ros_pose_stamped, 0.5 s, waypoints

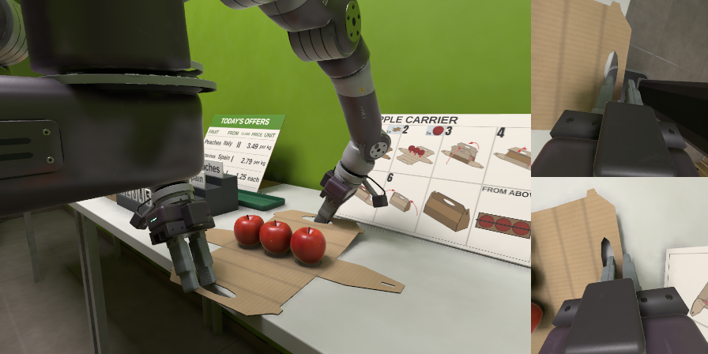R 595 -77 23, 8 50 -86, 99 2 11, 15. L 224 -57 18, -11 -51 -86, -99 -2 14, 25. Base. Camera -85 -437 277, 77 61 -20, 62 -79 -1
right_pose: {position: {x: 0.5953, y: -0.0766, z: 0.0230}, orientation: {x: -0.664, y: -0.700, z: -0.216, w: 0.148}}
right_gripper: {position: 0.0151}
left_pose: {position: {x: 0.2243, y: -0.0572, z: 0.0178}, orientation: {x: 0.701, y: -0.661, z: 0.139, w: 0.229}}
left_gripper: {position: 0.0252}
base: {forward: 0.0000, left: 0.0000, turn_left: 0.000}

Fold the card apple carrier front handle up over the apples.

right_pose: {position: {x: 0.5913, y: -0.0774, z: 0.0231}, orientation: {x: -0.663, y: -0.702, z: -0.215, w: 0.147}}
right_gripper: {position: 0.0132}
left_pose: {position: {x: 0.2167, y: -0.0619, z: 0.0103}, orientation: {x: 0.701, y: -0.660, z: 0.140, w: 0.229}}
left_gripper: {position: 0.0257}
base: {forward: -0.0001, left: -0.0001, turn_left: 0.000}
